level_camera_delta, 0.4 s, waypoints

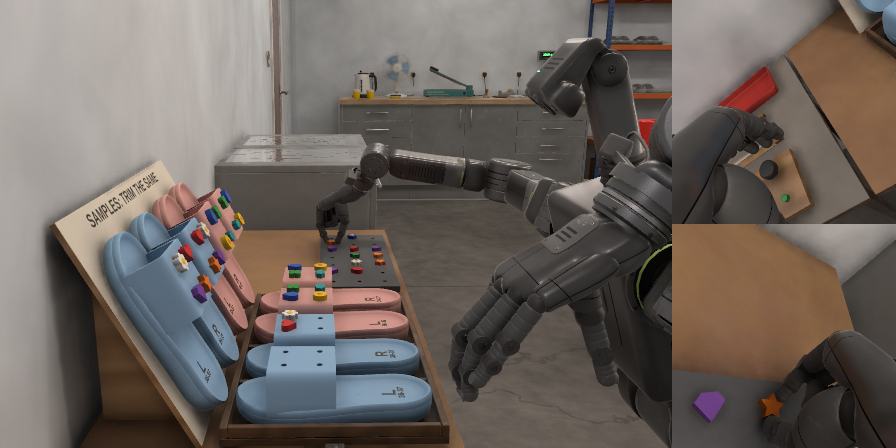R -10 417 1555, 0 100 -1, -90 0 43, 6, tips 15 32 124, 15 62 125, 6 44 67, -10 40 59, -22 40 54. L 162 246 494, 0 100 0, 100 0 2, 96, tips 15 12 123, 21 -106 124, 4 -106 125, -13 -107 122, -28 -104 102. Base. Camera 432, 0 24 97, 100 0 0

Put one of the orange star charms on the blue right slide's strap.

R500471490500501499494t500503500i500497499m500500500r500502500l500501499 L500500501500500500500 B501500500
